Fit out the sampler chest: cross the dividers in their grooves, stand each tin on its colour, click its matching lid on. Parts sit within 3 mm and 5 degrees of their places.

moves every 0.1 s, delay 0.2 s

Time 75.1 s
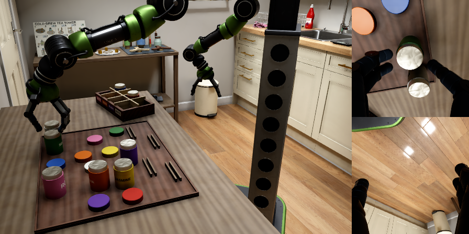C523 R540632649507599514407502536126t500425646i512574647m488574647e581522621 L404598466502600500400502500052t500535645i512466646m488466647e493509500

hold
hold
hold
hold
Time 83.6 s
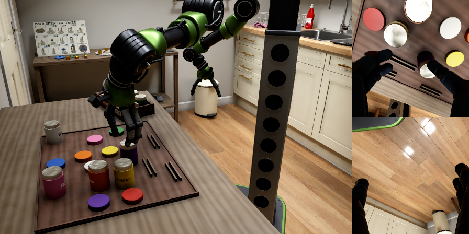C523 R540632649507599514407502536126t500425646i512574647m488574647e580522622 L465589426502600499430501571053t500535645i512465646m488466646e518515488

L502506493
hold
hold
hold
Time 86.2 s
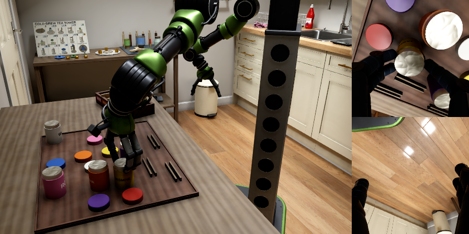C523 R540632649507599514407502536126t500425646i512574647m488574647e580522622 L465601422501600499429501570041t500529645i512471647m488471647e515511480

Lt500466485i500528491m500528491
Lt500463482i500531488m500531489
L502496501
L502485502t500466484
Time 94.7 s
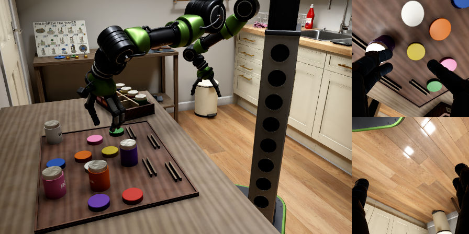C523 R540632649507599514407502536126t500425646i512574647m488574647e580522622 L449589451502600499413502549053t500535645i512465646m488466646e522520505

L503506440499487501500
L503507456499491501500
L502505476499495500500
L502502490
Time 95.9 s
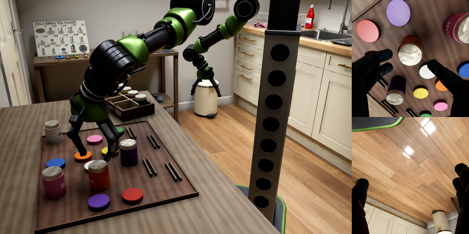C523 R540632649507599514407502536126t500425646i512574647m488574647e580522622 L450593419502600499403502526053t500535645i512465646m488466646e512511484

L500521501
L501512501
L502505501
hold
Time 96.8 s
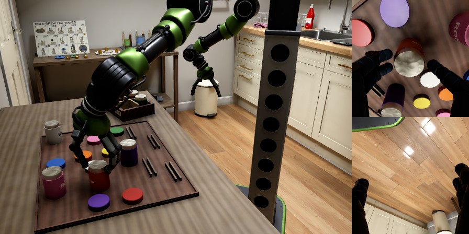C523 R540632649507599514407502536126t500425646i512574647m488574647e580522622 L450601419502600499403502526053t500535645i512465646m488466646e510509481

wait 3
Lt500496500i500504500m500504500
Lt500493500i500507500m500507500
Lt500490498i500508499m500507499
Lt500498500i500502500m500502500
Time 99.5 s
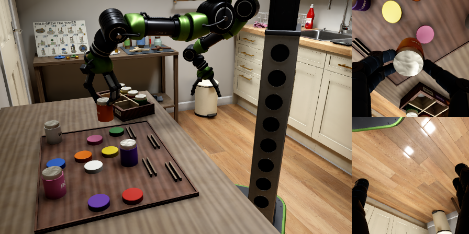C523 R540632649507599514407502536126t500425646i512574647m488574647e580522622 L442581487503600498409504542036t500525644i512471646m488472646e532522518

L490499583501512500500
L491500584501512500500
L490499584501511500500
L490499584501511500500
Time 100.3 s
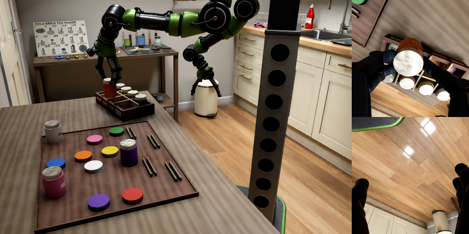C523 R540632649507599514407502536126t500425646i512574647m488574647e581522622 L435581548504600496425505566036t500525644i512471646m488472646e531522522

L494499549501505500500
L497499528
hold
hold
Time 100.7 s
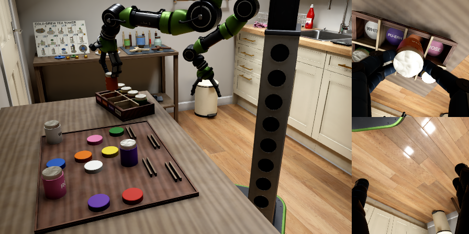C523 R540632650507599514407502536126t500425646i512574647m488574647e581522621 L432581567504600496429506570036t500525644i512471646m488472646e524521525

L500499500501500500500
hold
L500499500
hold
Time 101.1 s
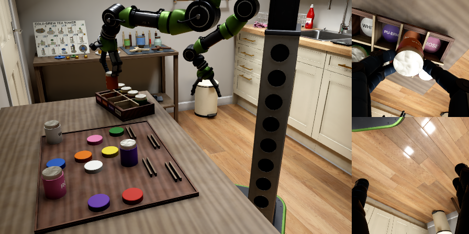C523 R540632649507599514407502536126t500425646i512574647m488574647e581522621 L432581568504600496429505571036t500525644i512471646m488472646e523521526

hold
L501499499
L501499498
hold
hold
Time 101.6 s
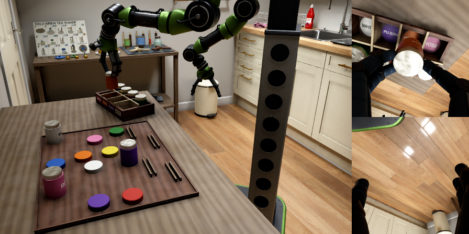C523 R540632650507599514407502536126t500425646i512574647m488574647e581522622 L432581568504600497429505571036t500525644i512471646m488472646e523521526

hold
L501510500
L501521500499500500500
L502532500
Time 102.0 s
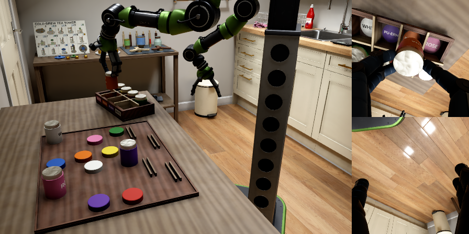C523 R540632649507599514407502536126t500425646i512574647m488574647e581522621 L432581567504600497429505571036t500525644i512471646m488472646e523521526

L501536499
L501536499
L501533499
L501525500
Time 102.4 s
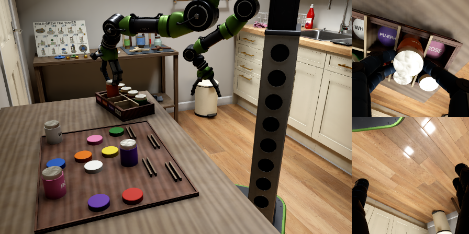C523 R540632650507599514407502536126t500425646i512574647m488574647e581522621 L432594567504600496429506570036t500525644i512471646m488472646e522521526

L501517500
L501508500
hold
hold
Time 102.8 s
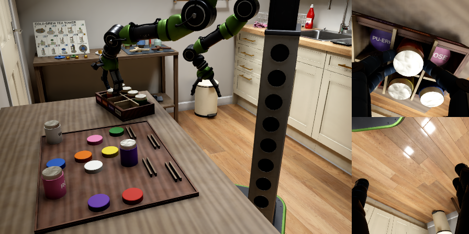C523 R540632650507599514407502536126t500425646i512574647m488574647e581522621 L432601567504600496429506570036t500525644i512471646m488472646e520521527

hold
L501500500t500483495i500516496m500516496
L501501500t500501500i500501500m500501500
Lt500501500i500499500m500499500
L501500499t500502500i500497500m500497500
Lt500503500i500497500m500497500
L501497499t500505500i500496500m500496500
L502486495t500507501m500496500
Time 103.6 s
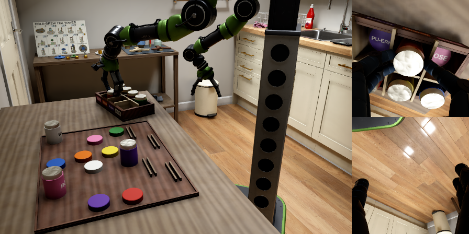C523 R540632650507599514407502536126t500425646i512574647m488574647e581522622 L432601567504600496429505571043t500529644i512468647m488469646e520521527

L504474489500501500500i500498500m500497500
L509466472500502500500
L514465455500503500500
L519471439500504500500
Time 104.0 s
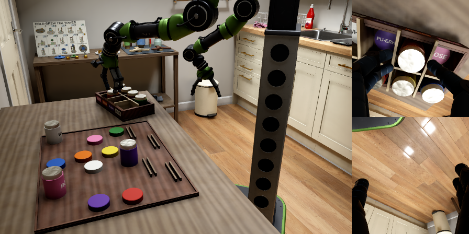C523 R540632650507599514407502536126t500425646i512574647m488574647e581522621 L433594564504600496430505571052t500535645i512466647m488466646e524521525

L521478431500504501500
L522486426
L522490425500502500500
L522494425500501500500
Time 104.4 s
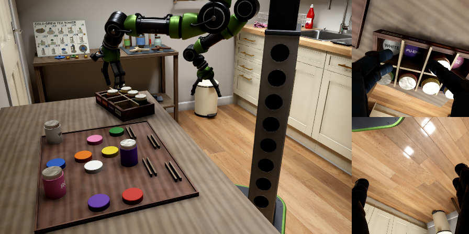C523 R540632649507599514407502536126t500425646i512574647m488574647e581522621 L438586545503600496433504574053t500535645i512466647m488466646e532522521

L522497425500500500500
L522499424500498500500
L522500424500497500500
L523500424500497500500
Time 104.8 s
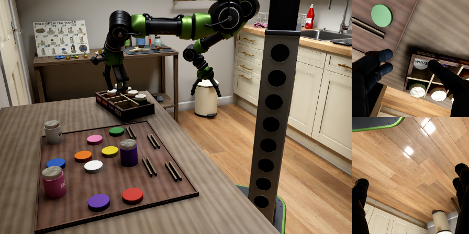C523 R540632649507599514407502536126t500425646i512574647m488574647e580522622 L446584519502600497433504575053t500535645i512466647m488466646e541522521

L523500424500497500500
L523500424500497500500
L522501423499497500500
L522503423
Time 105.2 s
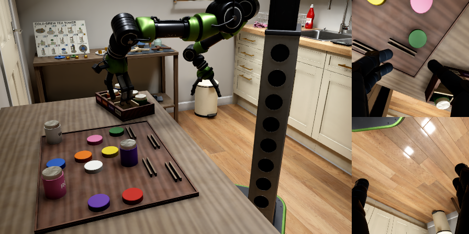C523 R540632649507599514407502536126t500425646i512574647m488574647e580522622 L453584493501600498431502572053t500535645i512466647m488466646e540522522

L522505424499498500500
L521508427500499500500
L520511432
L516516447
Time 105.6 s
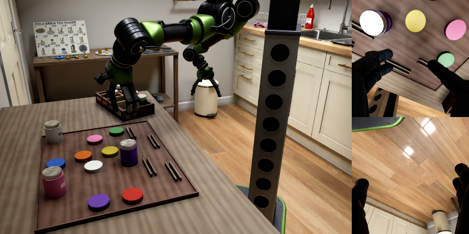C523 R540632649507599514407502536126t500425646i512574647m488574647e580522622 L461586464501600499429501570053t500535645i512466647m488466646e532522515

L511518465
L506513482
L503506493
hold
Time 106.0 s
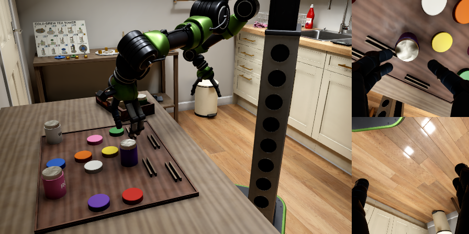C523 R540632649507599514407502536126t500425646i512574647m488574647e580522622 L465591449501600499429501570053t500535645i512466647m488466646e527521507

hold
hold
hold
L501499501
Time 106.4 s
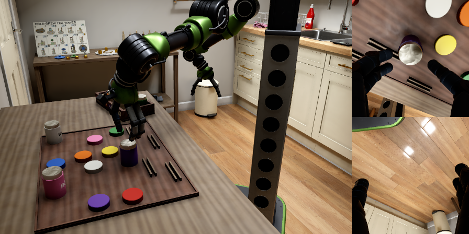C523 R540632649507599514407502536126t500425646i512574647m488574647e580522622 L465592448501600498429502570053t500535645i512466647m488466646e526521506

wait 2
L501511502500501500500
L500521502
L500526502
L501521501
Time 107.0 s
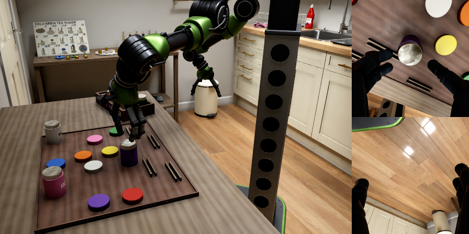C523 R540632649507599514407502536126t500425646i512574647m488574647e580522622 L465594449501600499429502571053t500535645i512466647m488466646e526521506

L501513501
hold
L501500500500500500500
L501499500
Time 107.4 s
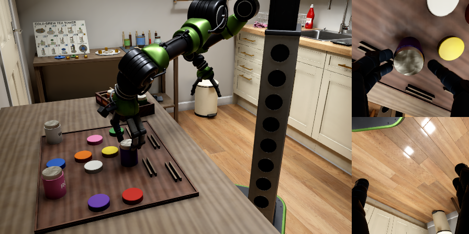C523 R540632649507599514407502536126t500425646i512574647m488574647e580522622 L465601449501600499429502571053t500535645i512466647m488466646e525520505

hold
Lt500496500i500504500m500504500
Lt500493500i500507500m500507500
Lt500490499i500508499m500507499
Lt500498500i500503500m500502500
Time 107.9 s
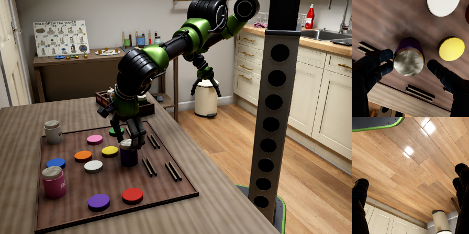C523 R540632649507599514407502536126t500425646i512574647m488574647e580522622 L465601449502600499430502571047t500533645i512468647m488468646e525520504

Lm500501500
Lt500486496i500512497m500511497
Lt500471489i500523493m500523493
Lt500462481i500531488m500530489
L501497501t500464482
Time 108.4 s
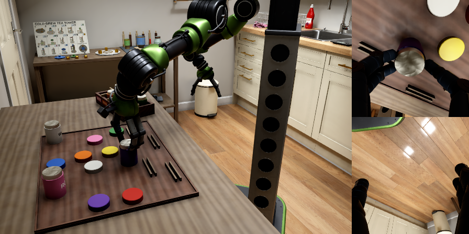C523 R540632649507599514407502536126t500425646i512574647m488574647e580522622 L465601449502600499430502571038t500527644i512472646m488473646e525520504

L500487503t500465483i500531488m500531489
L499474509500502500500i500532488
L496463523500504500500
L493458540500507500500
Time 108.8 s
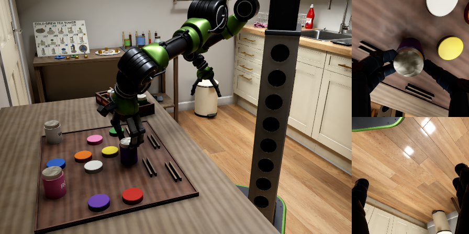C523 R540632649507599514407502536126t500425646i512574647m488574647e580522622 L465599449502600499430502571036t500526643i512472646m488472646e525520505

L489462556500510500500
L486470567500513500500t500466484i500531488
L485480572500515500500
L485486574500516500500
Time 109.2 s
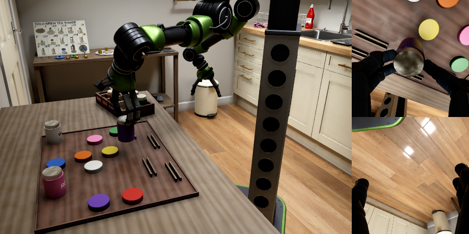C523 R540632649507599514407502536126t500425646i512574647m488574647e580522622 L462586463502600498436502577036t500526643i512472646m488472646e530522513

L485492575500517500500
L484495575500518500500
L484498575500518500500t500467485m500530489
L483499575500518500500
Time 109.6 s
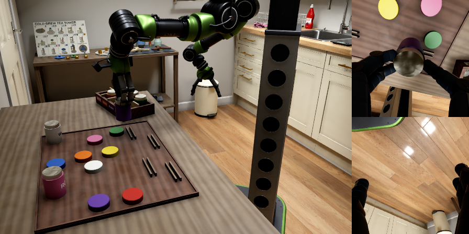C523 R540632649507599514407502536126t500425646i512574647m488574647e580522622 L456581492502600497455504589036t500526643i512472646m488473646e538522521

L484500576501518500500
L484500576501518500500
L484500576500518500500
L484500575500517500500
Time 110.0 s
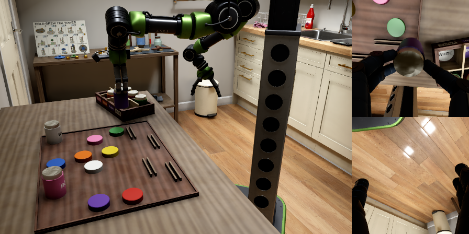C523 R540632649507599514407502536126t500425646i512574647m488574647e580522622 L450581515501600496472505596036t500526643i512472646m488473646e539522521

L484500573500515500500
L485500568501513500500
L487499557501510501500
L491499542501507501500
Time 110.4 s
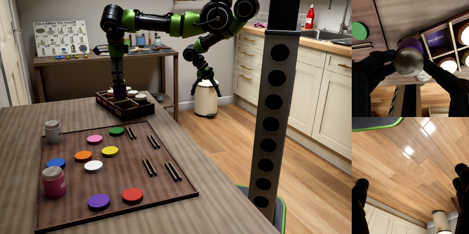C523 R540632649507599514407502536126t500425646i512574647m488574647e580522622 L445581540501600494491506599036t500526643i512472646m488472646e533522521

L495500524501504501500
L498499511501502500500
hold
hold
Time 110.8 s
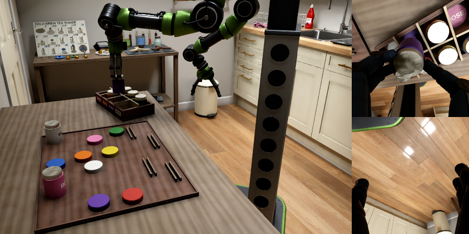C523 R540632650507599514407502536126t500425646i512574647m488574647e581522622 L442581554500600494500506600036t500526643i512472646m488472646e527522522

hold
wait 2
L500500499
hold
hold
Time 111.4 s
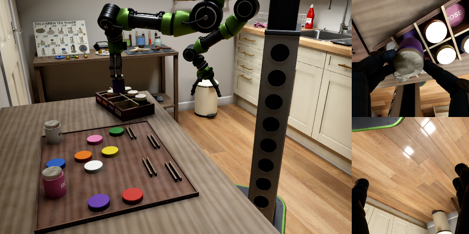C523 R540632650507599514407502536126t500425646i512574647m488574647e581522621 L442581555500600495500505600036t500526643i512472646m488472646e526522522

L501499499
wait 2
L501510499
L502521499
L502532499
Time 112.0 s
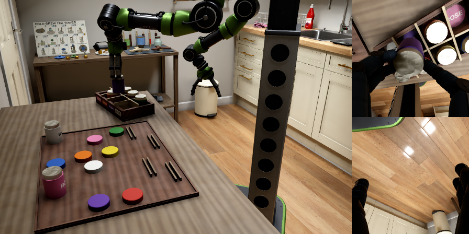C523 R540632649507599514407502536126t500425646i512574647m488574647e581522621 L442582554500600495500505600036t500526643i512472646m488472646e526522522

L502535500
L501535500
L501532500
L501525499
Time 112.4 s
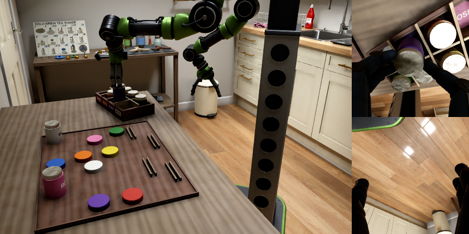C523 R540632649507599514407502536126t500425646i512574647m488574647e581522621 L442594554501600495500505600036t500526643i512472646m488472646e525522523

L501517499
L501509500
hold
hold
